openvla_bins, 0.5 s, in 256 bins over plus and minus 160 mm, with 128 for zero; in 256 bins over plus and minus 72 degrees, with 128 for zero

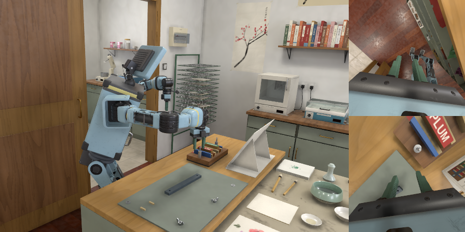R 150 189 1658, -3 97 26, 91 -8 42, 48. L -62 -56 2135, -4 96 26, 10 26 -96, 30. Base. Camera 742, 4 -96 -26

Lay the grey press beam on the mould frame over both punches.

83 168 38 126 177 142 111 128 128 128 128 128 128 70 128 128 128
